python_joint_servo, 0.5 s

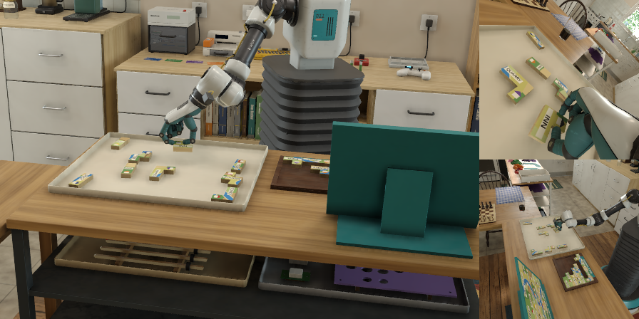R joints 31 31 79 -9 -105 83, 462 -554 52, 0 0 -100, -16 -99 0, 13, tips 18 27 107, 18 65 108, 7 45 63, -10 42 56, -22 41 51. Torso joints 282. Base. Camera 2311 -775 708, -91 20 -35, 20 98 3
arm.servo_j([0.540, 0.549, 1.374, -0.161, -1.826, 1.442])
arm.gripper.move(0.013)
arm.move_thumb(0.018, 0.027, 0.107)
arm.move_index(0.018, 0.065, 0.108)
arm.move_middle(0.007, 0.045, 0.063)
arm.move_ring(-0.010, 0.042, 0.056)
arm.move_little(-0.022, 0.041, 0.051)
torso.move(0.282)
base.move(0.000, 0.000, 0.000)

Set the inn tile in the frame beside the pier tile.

arm.servo_j([0.279, 0.619, 1.780, 0.061, -1.649, 1.064])
arm.gripper.move(0.000)
arm.move_thumb(0.018, 0.036, 0.103)
arm.move_index(0.020, 0.054, 0.103)
arm.move_ring(-0.010, 0.042, 0.057)
arm.move_little(-0.021, 0.041, 0.052)
